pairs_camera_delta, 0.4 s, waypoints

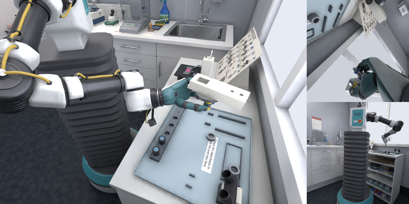R 163 -3 474, 77 23 -59, 61 -53 59, 57, tips 16 12 124, 21 83 125, 5 83 125, -12 92 122, -28 103 103. Base. Camera 1382, -3 -76 -65

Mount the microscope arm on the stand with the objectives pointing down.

position x=+0 y=-6 z=+2 rotation rx=-0.3 ry=+0.0 rz=-0.1 grip=-15 thumb thumb_x=-2 thumb_y=+27 thumb_z=-4 index index_x=-1 index_y=-14 index_z=-1 middle middle_x=-1 middle_y=-8 middle_z=-1 ring ring_x=+0 ring_y=-3 ring_z=+0 little little_x=+1 little_y=+0 little_z=+0 | base forward=+12 left=+75 turn_left=+3.9
